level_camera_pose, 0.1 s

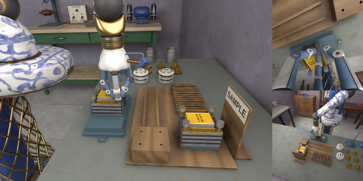R -64 264 472, 1 100 1, -83 1 -56, 9, tips 0 -13 145, 13 4 146, -9 8 145. Base. Camera 355, -2 47 88, 100 3 0
R484566368501600501417501444009t500500500i500500500m500500500 B500500500

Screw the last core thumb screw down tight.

R484565368501600501416501446008t500499500i501501500m499500500
